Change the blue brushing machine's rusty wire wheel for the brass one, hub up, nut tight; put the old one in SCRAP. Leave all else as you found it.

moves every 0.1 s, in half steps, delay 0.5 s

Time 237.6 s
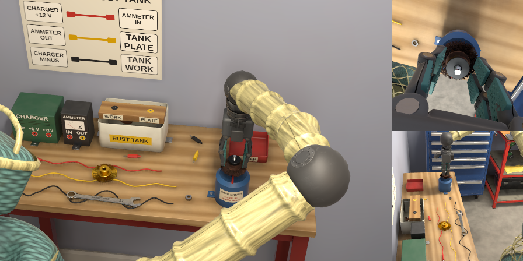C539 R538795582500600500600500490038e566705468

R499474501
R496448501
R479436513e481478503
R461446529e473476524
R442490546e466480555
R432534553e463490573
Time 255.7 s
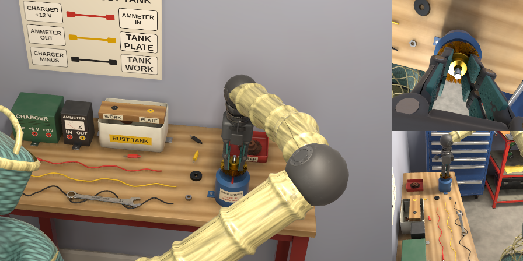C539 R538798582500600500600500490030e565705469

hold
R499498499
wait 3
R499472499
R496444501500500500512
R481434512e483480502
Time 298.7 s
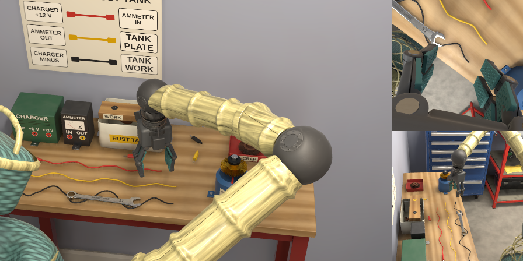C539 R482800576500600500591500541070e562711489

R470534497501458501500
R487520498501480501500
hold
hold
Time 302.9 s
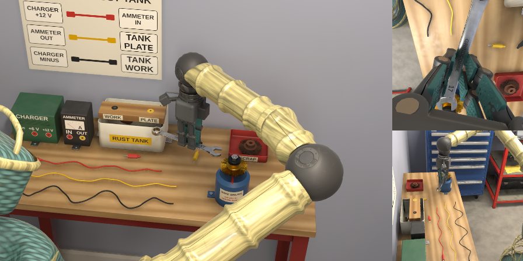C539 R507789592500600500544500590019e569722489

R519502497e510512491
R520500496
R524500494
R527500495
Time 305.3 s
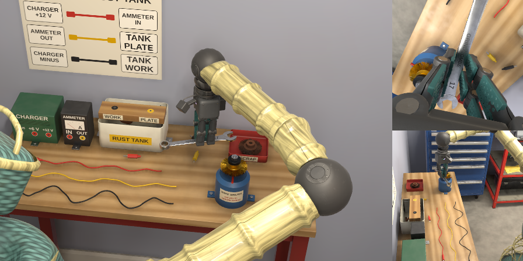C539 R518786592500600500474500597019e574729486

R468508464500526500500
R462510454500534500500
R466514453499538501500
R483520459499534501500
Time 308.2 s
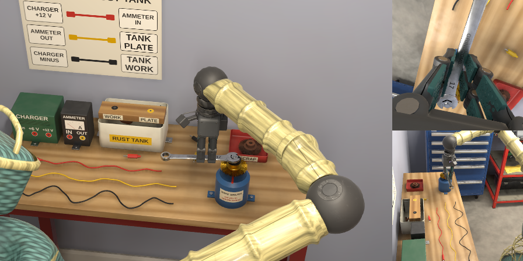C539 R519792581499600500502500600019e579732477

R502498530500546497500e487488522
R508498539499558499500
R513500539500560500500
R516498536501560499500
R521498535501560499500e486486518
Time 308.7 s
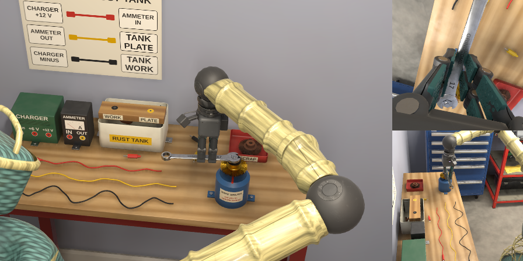C539 R519792582499600500503500600019e579732477

R525498531501560499500e489490515
R528498529500558497500e489488512
R526498523500548497500
R522498515500538497500
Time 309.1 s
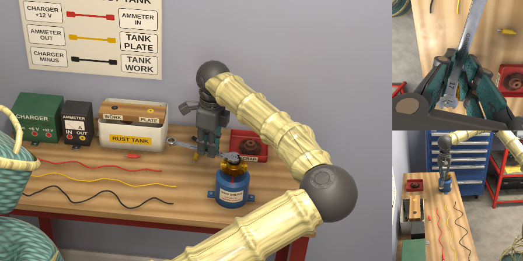C539 R520792589499600499542501591019e576729482

R521498511500532497500
R519498510499528499500
R514498506499520499500
hold
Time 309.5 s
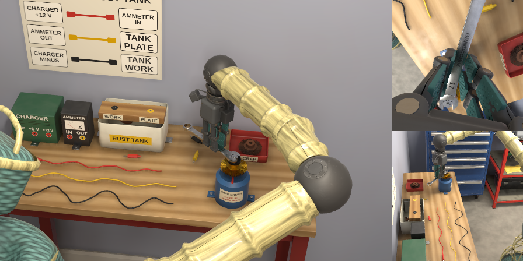C539 R525792596499600500577501564019e573726485

R507498502
hold
hold
R508498503500508497500
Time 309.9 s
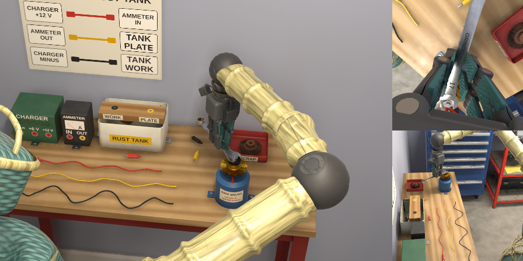C539 R529792598499600500590501544019e572725486

R511498504500512497500
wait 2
R506498500500502497500
R497498500500494497500e500504503
R487498509500494497500
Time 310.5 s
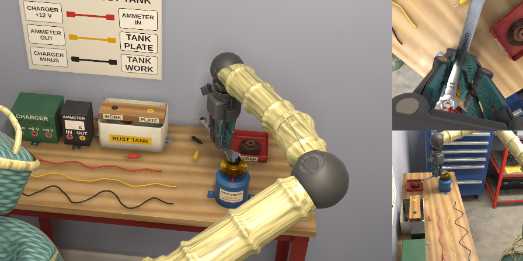C539 R529792599499600500591501542019e572724486

R475498523
R463492530500496500500
R454490527500492500500
R430492509501482499500e478488530
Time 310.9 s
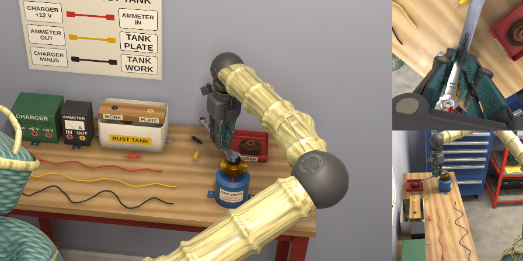C539 R529792599499600500590501543019e572724486

R400498490501474499500e480488526
R384508472500466500500e482488522
R382518460500462500500e483490520
R387528454501458501500e485496519
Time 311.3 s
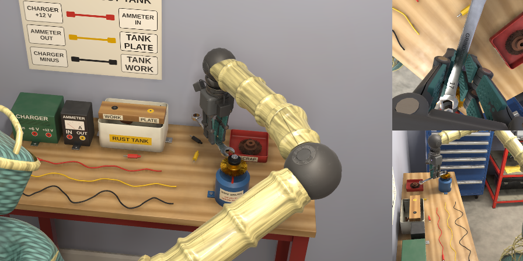C539 R524792603500600500589501545019e569723491

R390532448500456503500e485498522
R391538447499454501500e483500529
R393544445499454501500e480502534
R397552444499454501500e478506538
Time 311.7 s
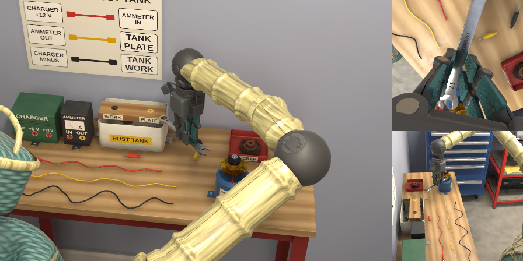C539 R502792600501600500577499564019e564720497

R403558445500456503500e476510542
R410568449500460503500e473514548
R422578454499466501500e471520552
R447576470500474500500e477524547
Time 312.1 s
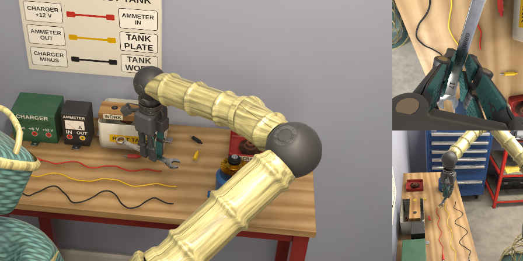C539 R478800589501600500552499585019e560719502

R471566483501482501500e488526535
R489550491500490503500
R497536497
R500518500500500500500
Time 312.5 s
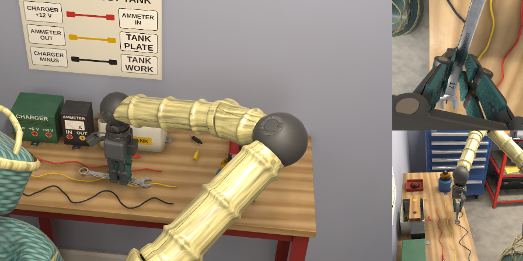C539 R458814578500600500523500597019e554720512

hold
hold
R500500500500500500519
hold
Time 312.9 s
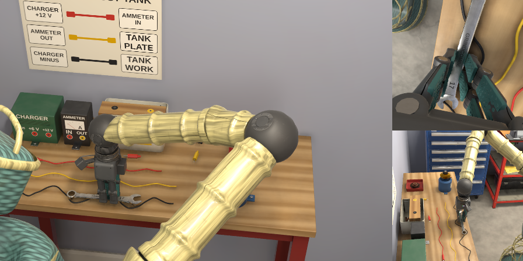C539 R452827574500600500512500599019e551725520

hold
hold
hold
hold
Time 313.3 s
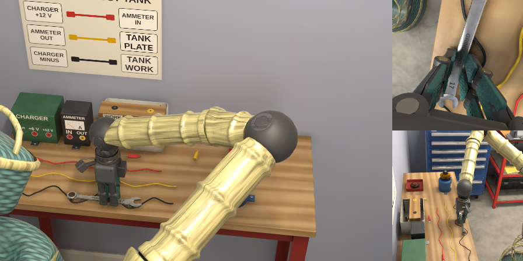C539 R452829574500600500512500599020e551726520

R497464497
R498428494500500500540e503472473
R497408484500500500540e508466464
R499406477500500500540e507464459
R498408467500500500534e507462456
R495412459e507466456
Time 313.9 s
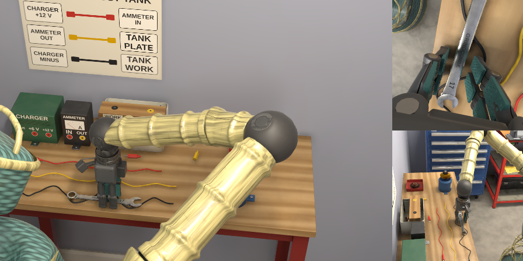C539 R452829574500600500512500599038e551726520

R494426457e507472462
R497446463e505480469
R497472479
hold
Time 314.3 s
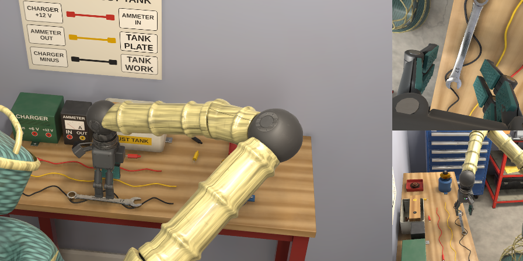C539 R452811571500600500512500599078e552718513

hold
hold
hold
hold
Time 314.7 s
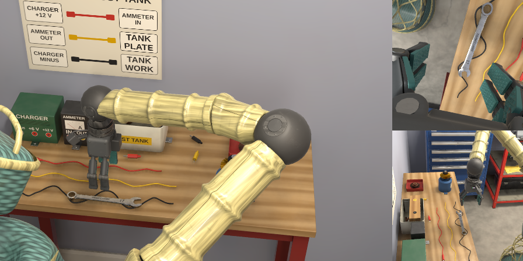C539 R451795563500600501512499599090e554712504

hold
hold
hold
hold
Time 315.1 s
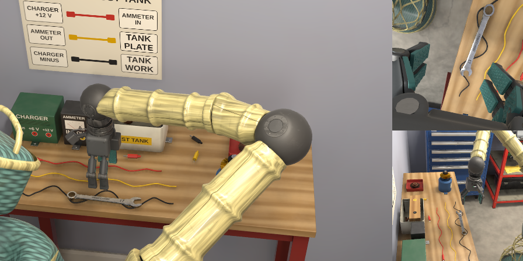C539 R451794562500600500512500599090e554712503

hold
hold
hold
hold
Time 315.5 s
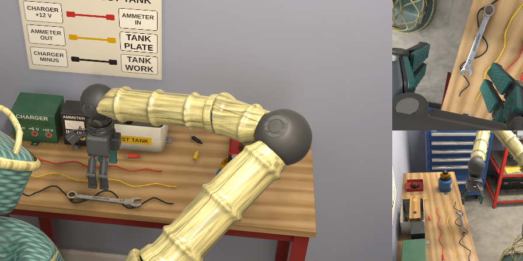C539 R451794562500600500512500599090e554712503

hold
hold
hold
hold
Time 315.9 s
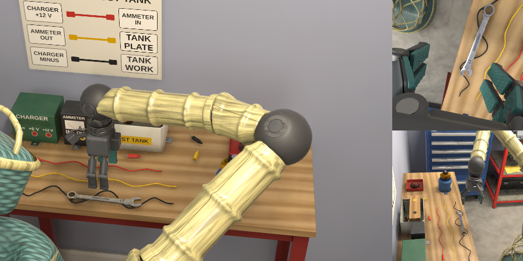C539 R451794562500600500512500599090e554712503

done
